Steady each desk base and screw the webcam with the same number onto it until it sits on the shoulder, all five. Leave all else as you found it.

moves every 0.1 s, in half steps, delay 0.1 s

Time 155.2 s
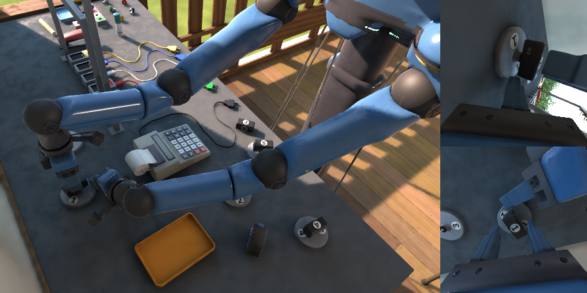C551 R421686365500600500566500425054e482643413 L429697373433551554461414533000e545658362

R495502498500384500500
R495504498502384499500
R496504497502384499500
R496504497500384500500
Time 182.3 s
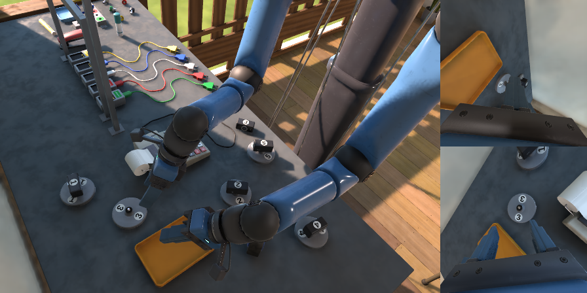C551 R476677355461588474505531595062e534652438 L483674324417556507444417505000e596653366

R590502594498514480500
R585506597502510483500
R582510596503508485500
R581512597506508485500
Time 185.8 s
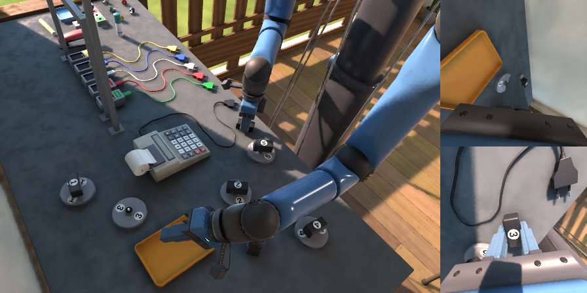C551 R539699434500600500526500597029e562643511 L484674324417556507444417505000e596653367

R500500500
hold
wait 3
R492476490492502502500
R483452477483506507500
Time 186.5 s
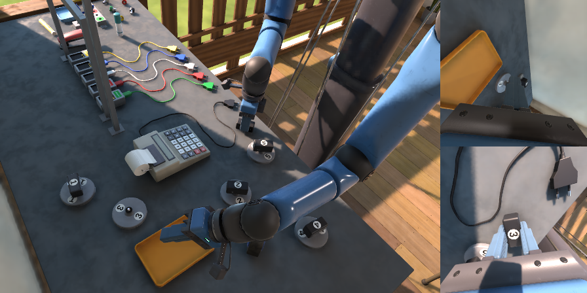C551 R539699434500600499526501597028e563643511 L484674324417556507444417505000e596653367

R463442454471510514500
R444442431460514519500
R431446415457518521500
R424454407457518521500
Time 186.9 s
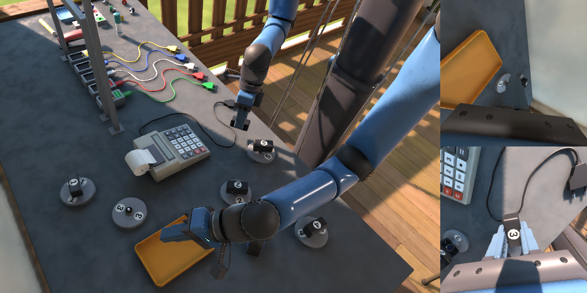C551 R529686422487596476533527591028e567644508 L484674324417556507444417505000e596653367

R418460404459516520500
R416464405459514518500
R419468406463512516500
R418472408469512515500
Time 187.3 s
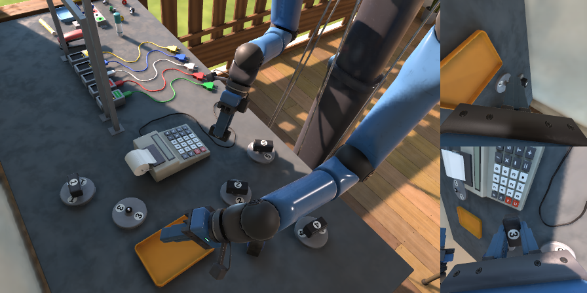C551 R509677399469580449537560571028e566650496 L484674324417556507444417505000e596653367

R416474409474510512500
R417478411480508509500
R419482414487508505500
R419486419496506500500 L500500504
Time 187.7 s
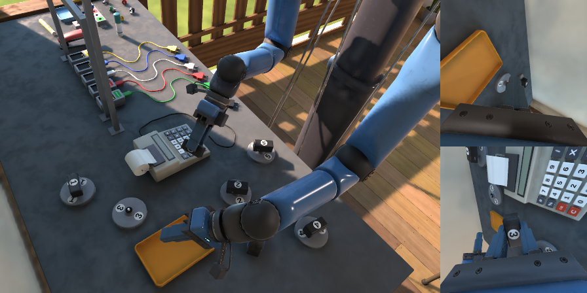C551 R490672379460569440537572558028e557656477 L484674324417556507444417505000e596653367

R422494424504504495500 L500494525498500501500
R427498428511504492500 L505488550496502500500
R433502436518504488500 L520482578493504499500
R438506445525504484500 L532480599491506500500
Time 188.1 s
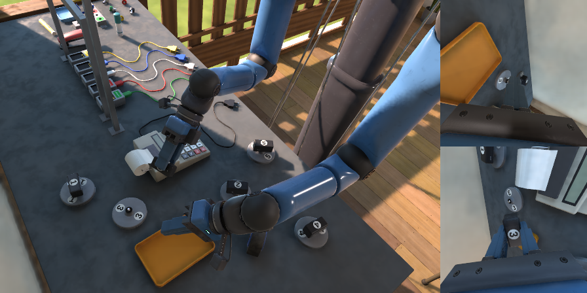C551 R473672363463576447543565563028e540656454 L485672335418556507444417508000e601654372

R447512454531504478500 L514494609490506503500
R456516461536504474500 L483512610492506502500
R462520468536502474500 L447528595492506502500
R466522475535502476500 L421542577494506501500
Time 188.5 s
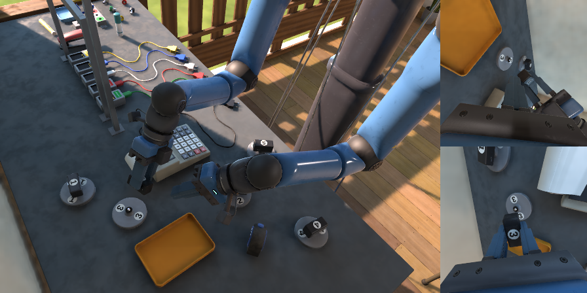C551 R464675355476591467553541574028e522646432 L485673356417556506446418516000e606656379

R472526481531502478500 L409548559
R481530486527500478500 L413550541502500499500
R488536491524500482500 L430550518506496499500
R493538495521502484500 L451546497512492500500
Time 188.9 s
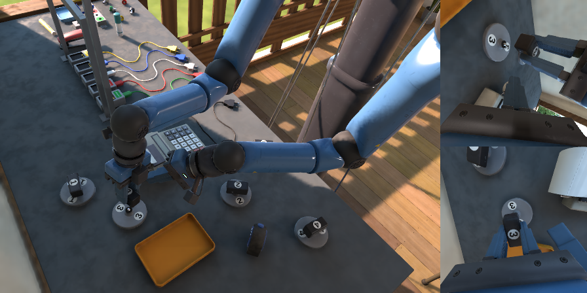C551 R457683351494599492559510580028e511634418 L464685367417556507445418516000e591653378

R499536498515500490500 L473538483516490500500
R500532500510500492500 L487528477515490499500
R501518502 L496514484
R501504502 L499506494
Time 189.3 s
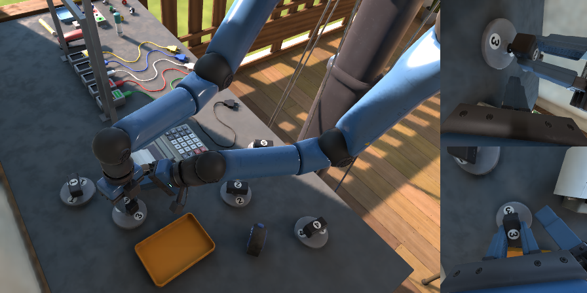C551 R457690350500600500560500580028e507628413 L460691364417556507444417505000e586651376

L500500500
hold
hold
hold
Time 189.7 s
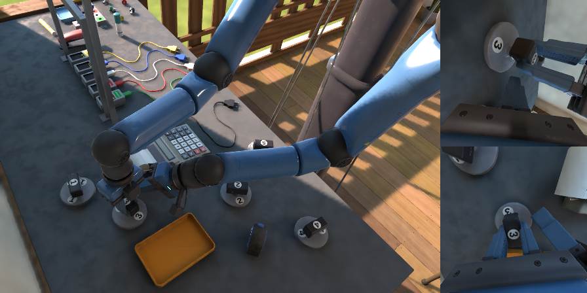C551 R457690351500600500560500580028e507628413 L460692364417556507444417505000e586651376

R499498498
R499498498
hold
R502500499
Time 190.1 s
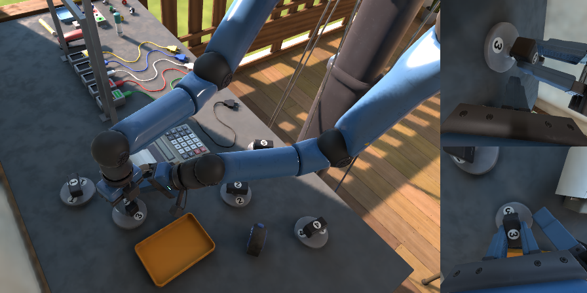C551 R457690350500600500560500580028e507628413 L460692364417556507444417505000e586651376

hold
hold
L501510497501500502500
R503500501 L501522493
R503502501 L501522493
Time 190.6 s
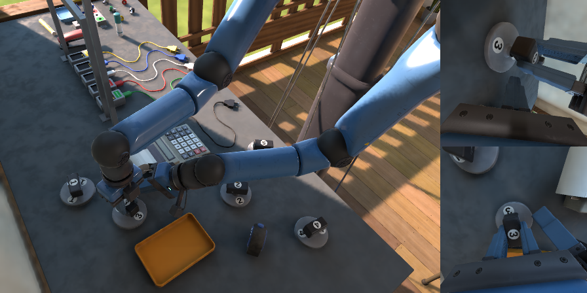C551 R457690350500600500560500580028e507628413 L460693364417555507445417505000e586651376

R501504502 L501514497
R500504500 L500510500
R500504500 L500506500
R500502500 L500504500
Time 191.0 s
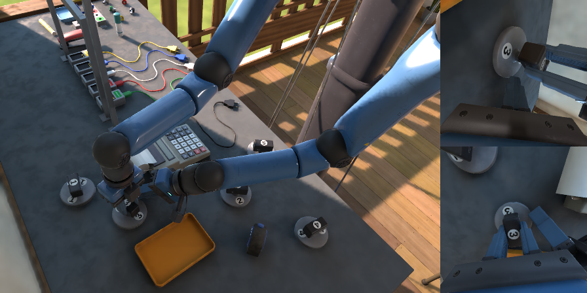C551 R457691350500600500560500580028e507628413 L460697363417555507445417505000e585650376

R501504502 L500506500
R501504502 L500508500
R501506502 L500510500
R501504502502500499500
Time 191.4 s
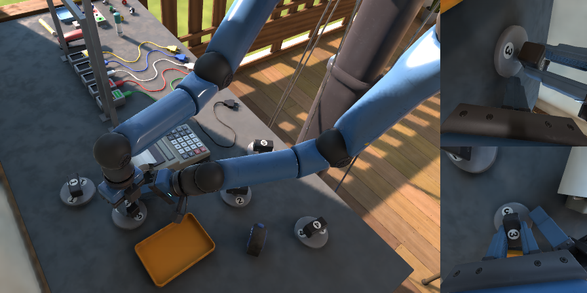C551 R458692350500600499560501580028e507628413 L460697363416554507446416505000e585650375

hold
hold
R500504500500546500500 L500516500
R500504500500592500500 L500522500
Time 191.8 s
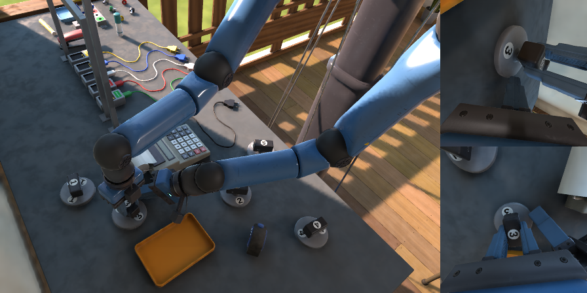C551 R458692350500600500564500577028e507628413 L460697363416554507446416505000e585650376

R499504498500604500500 L500524500
R499504498502606499500
R499504498502608499500
R500504500500608500500
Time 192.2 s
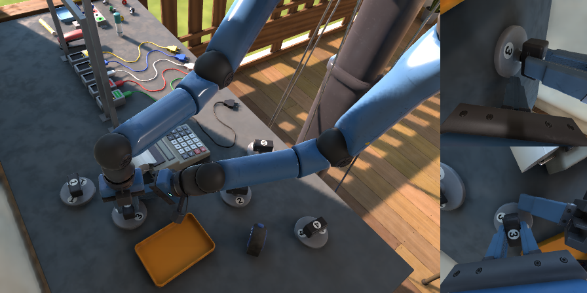C551 R458692350500600500600500508028e507627412 L460697363416553506447415505000e585650376

R498502501500608500500
R498504501500608500500
R498504501502608499500
R498504501502608499500
